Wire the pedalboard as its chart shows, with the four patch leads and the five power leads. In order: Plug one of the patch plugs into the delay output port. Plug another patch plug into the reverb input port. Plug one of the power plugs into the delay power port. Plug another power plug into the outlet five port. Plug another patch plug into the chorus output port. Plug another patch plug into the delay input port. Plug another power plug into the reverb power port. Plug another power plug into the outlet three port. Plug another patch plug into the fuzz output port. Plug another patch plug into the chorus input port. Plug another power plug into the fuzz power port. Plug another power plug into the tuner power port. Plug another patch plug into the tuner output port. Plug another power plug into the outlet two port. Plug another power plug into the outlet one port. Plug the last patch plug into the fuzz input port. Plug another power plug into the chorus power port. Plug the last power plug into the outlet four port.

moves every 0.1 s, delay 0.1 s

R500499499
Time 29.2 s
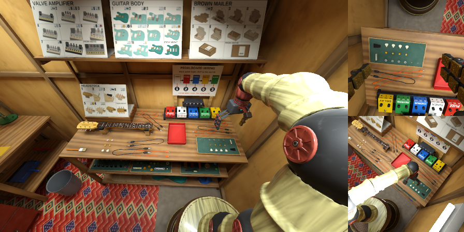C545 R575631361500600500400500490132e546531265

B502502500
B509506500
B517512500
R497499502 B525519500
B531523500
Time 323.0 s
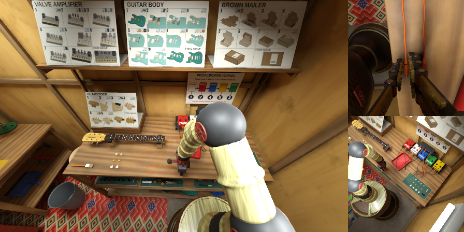C545 R509720328500600500507500600010e523552294

R501500498500500500495
R501500498500500500495
hold
hold
hold
R504485499500498500500
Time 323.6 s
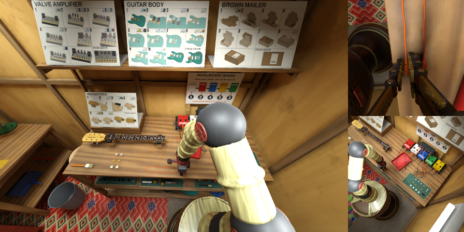C545 R509720328500600500507500600009e523552294

R508468501500494500500
R516453505500484500500
R526449507500474499500
R539457510499469499500
R550469512499467499500
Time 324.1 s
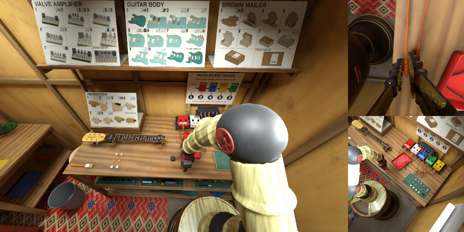C545 R516702330500600501484499599009e532542280

R557482512499467498500
R560491512500468498500
R560498516501474498500
R557501522501481498500
R549502534500484497500
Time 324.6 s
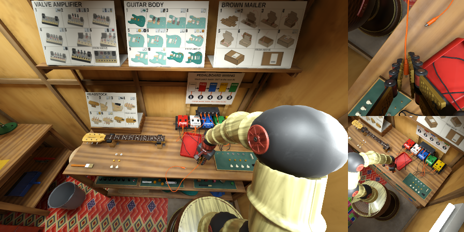C545 R545694337499600501433498574009e543539276

R540503545500485497500
R528504554501486498500
R518504558501486499500
R511503559501484499500
R507503560502481499500
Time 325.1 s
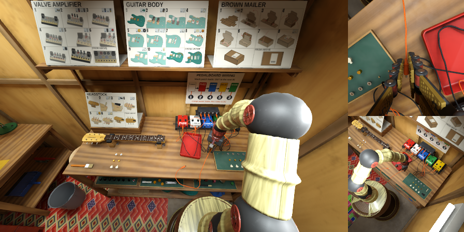C545 R563697362500600500415500553009e550546295

R506504561502479499500
R507505560502478500500
R510507557502478500500
R512507552502480500500
R512506539501487500500
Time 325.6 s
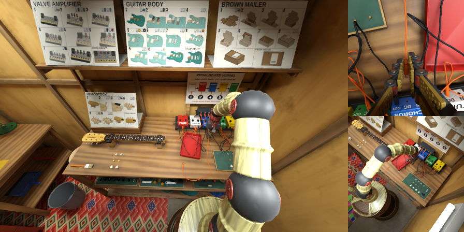C545 R568700394500600501401500516009e554559316

R511505526501493500500
R508503516
R506501510
R504501506
R502501503
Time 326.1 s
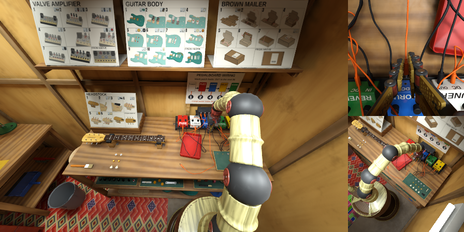C545 R573703408500600501400500503009e557568325

R501499501
hold
hold
R499499499
R499499499e500499507
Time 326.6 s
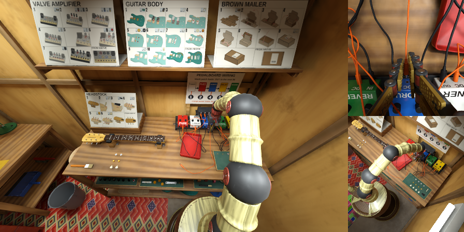C545 R574704409500600502400500503009e557569326

hold
hold
R499503502500498500500
R499507506
R499507508500499500500
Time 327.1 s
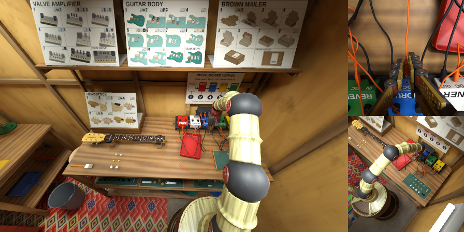C545 R574705410500600502400500502009e557569328

R500502509
R500499507
R500497505
R500497504
R500498504
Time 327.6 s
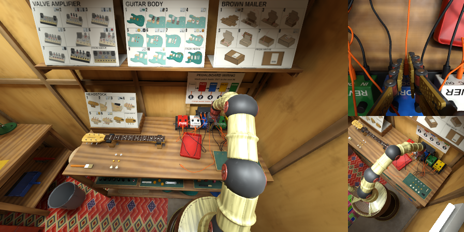C545 R574707414500600501400500501009e558573331

hold
hold
hold
R500498504
R500498507
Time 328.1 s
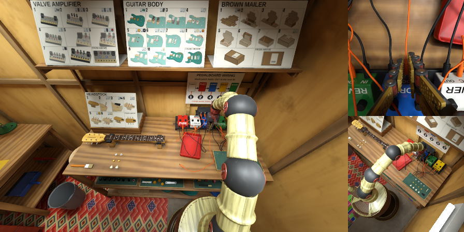C545 R574707416500600501400500501009e558573332

R500498510
R500498511
hold
hold
R500498502
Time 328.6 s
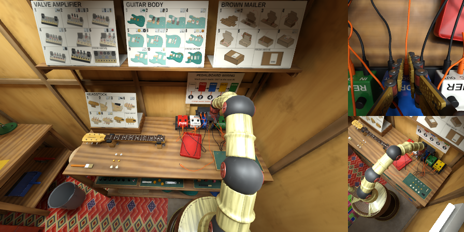C545 R574707418500600500400500501009e558576335

R500498498
hold
R499498498
hold
hold
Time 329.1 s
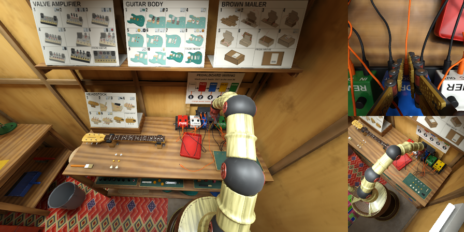C545 R574707417500600501400500501009e558574332

R499498498500499500510
R499498498500499500508
hold
hold
hold
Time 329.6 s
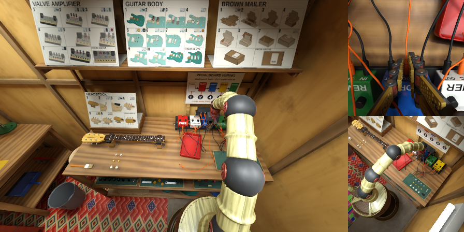C545 R574707417500600501400500500010e558574332

hold
hold
R500498499
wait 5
R498498499
hold
hold
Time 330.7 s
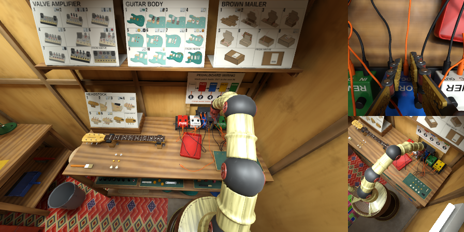C545 R574707417500600501400500500017e558574332

hold
R500483497
R498467494
R492457485501497500500
R483460472500493500500
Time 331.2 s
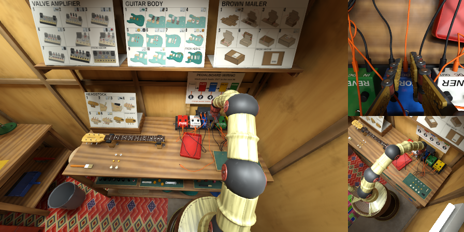C545 R574700416500600502400500500017e557570328

R472472463499489499500
R463486457499486499500
R458495455499484500500
R458497455499482501500
R458499454498481500500
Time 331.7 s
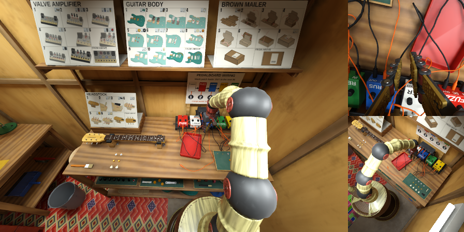C545 R558688397501600502402501479017e548554312

R458499455498480500500
R458500455499480501500
R459501455499480501500
R459504454499481500500
R459506455499482500500
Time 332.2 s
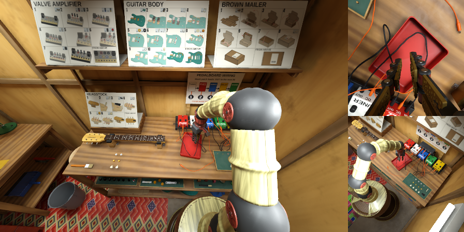C545 R535688373500600501417501445017e539545297

R460510456498483501500
R462512458498486501500
R468513464499490501500
R476512472499493501500
R484510480499496501500
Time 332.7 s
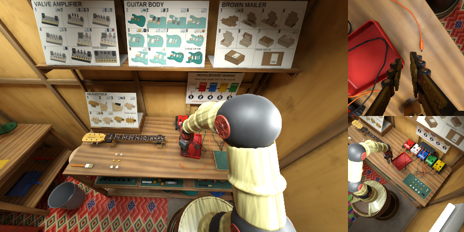C545 R516693353501600501434501425017e531542288

R489507487
R493504491
R496501494
R499500497
R500499499
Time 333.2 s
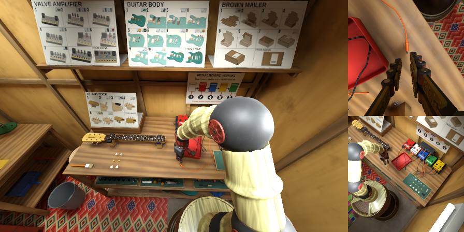C545 R508698345501600500438500422017e528543287

hold
hold
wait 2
R502499499
hold
R502498499
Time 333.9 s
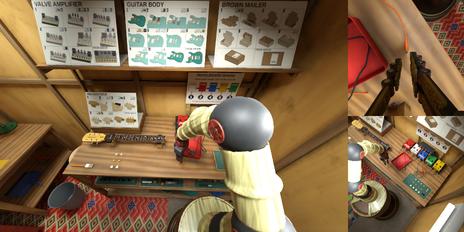C545 R508698345500600500438500422017e528543287

hold
hold
hold
R507512494500500500508
R513526489
R514535488
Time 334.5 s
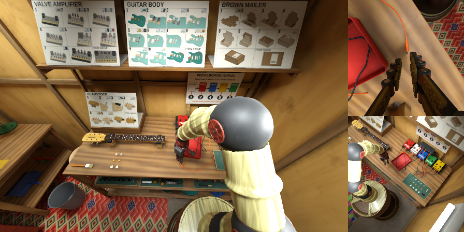C545 R509700344500600500438500422017e528544288

R510535491
R506529494
R503521496
R501513498
R501508499
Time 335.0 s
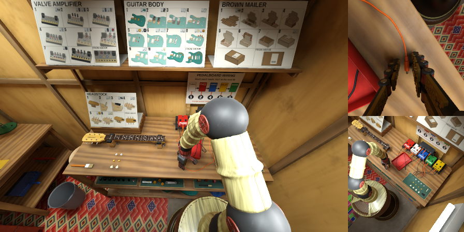C545 R513717340501600499438500422025e526552299

R501503500
hold
R501502500500501500500
hold
hold
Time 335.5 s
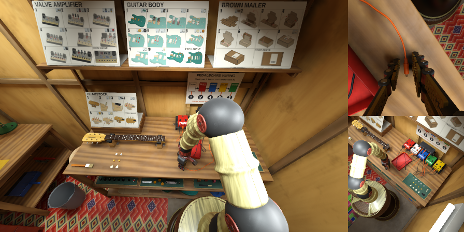C545 R513719340500600500438500422025e525553301

R501502499501500500490
R501502499501500500490
R501502500500500500490
hold
hold
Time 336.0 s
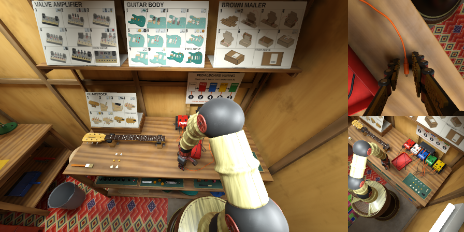C545 R513719340500600500438500422025e525553301

R501501498500500500490
R501501498500500500492
R501501499500501500488
hold
R501500499500500500500
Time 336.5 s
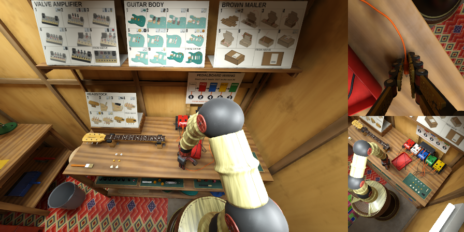C545 R513720340500600500437500422010e525554301

hold
hold
hold
hold
R503485501500501500500
R506468504500503500500
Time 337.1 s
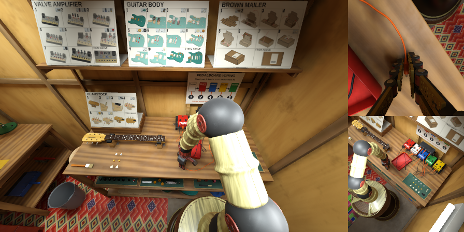C545 R513720340500600500437500422009e525554301

R513454512500506500500
R520449518500510500500
R527452526499512499500
R533459532499512499500
R538467537499513499500
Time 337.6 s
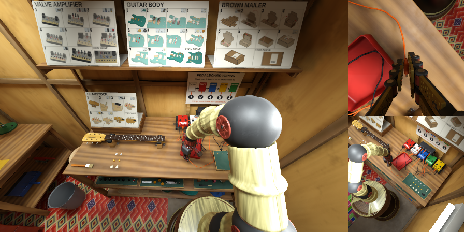C545 R521698349500600500428500431009e533543289

R541472539500514499500
R542475540500518499500
R543477539500522499500
R544479540500524498500
R544480540500526498500
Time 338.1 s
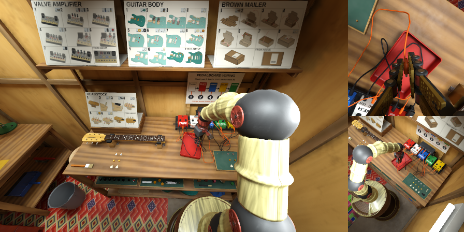C545 R542683369499600499410499457009e542542292

R543482542500526499500
R543483543500524499500
R541485544500518499500
R539488546501512499500
R535494549
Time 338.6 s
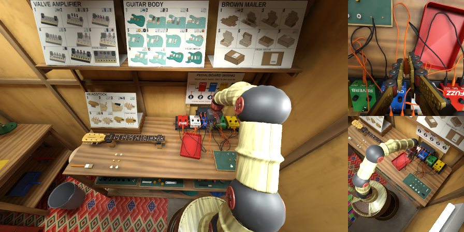C545 R563675390500600498400500496009e551548306

R530500550
R525508550500500500500
R519514547
R512516536
R506512524
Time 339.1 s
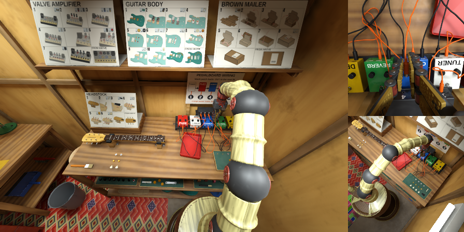C545 R581677419499600496400499504009e559566326

R502507514
R501504508
R500502505
R500501504
R500500502
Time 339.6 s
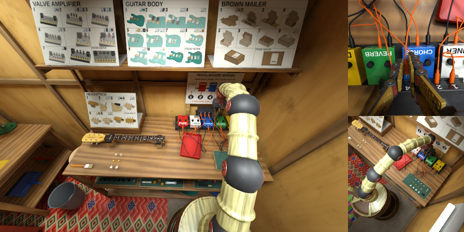C545 R584682428500600497400500504009e561574333

hold
hold
hold
hold
hold
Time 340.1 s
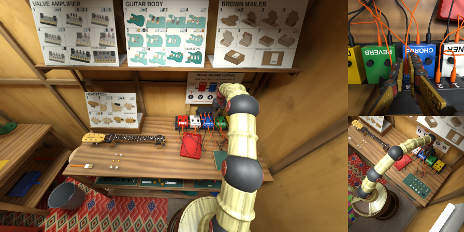C545 R584683428500600498400500504009e561574333

R497498498
hold
hold
hold
R499503503
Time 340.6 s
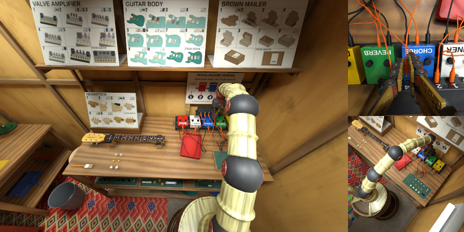C545 R583682428500600498400500504009e561574333

R499507507
R499506508
R499501508501501499500
R499498506
R499497505501500500500
